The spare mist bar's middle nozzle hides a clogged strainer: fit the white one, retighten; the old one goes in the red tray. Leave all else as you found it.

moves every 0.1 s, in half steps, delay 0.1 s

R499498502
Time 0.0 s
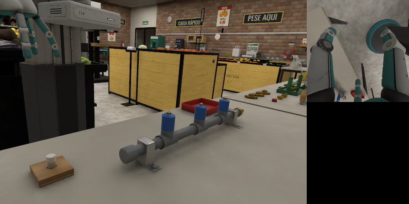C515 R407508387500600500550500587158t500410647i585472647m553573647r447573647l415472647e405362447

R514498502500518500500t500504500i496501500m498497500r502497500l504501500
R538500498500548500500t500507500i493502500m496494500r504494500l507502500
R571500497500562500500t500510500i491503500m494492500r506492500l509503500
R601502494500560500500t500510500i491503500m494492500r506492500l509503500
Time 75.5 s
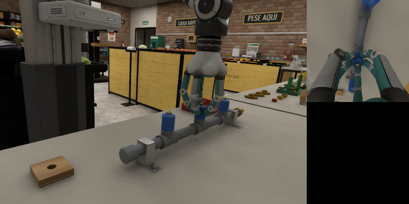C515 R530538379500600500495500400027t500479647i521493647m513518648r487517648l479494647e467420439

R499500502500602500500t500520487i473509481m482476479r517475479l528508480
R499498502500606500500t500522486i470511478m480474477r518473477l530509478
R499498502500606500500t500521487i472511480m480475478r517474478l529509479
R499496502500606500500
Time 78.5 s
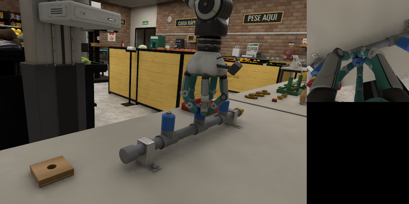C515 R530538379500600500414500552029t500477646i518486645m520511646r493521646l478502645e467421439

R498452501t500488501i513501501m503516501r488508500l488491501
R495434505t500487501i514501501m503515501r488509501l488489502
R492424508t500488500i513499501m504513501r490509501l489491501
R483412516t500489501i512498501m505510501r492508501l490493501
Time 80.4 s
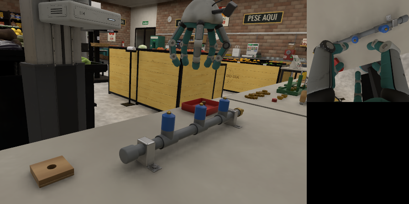C515 R524508384500600500415500552085t500449647i548484646m530540647r470541647l452484646e461393445

done
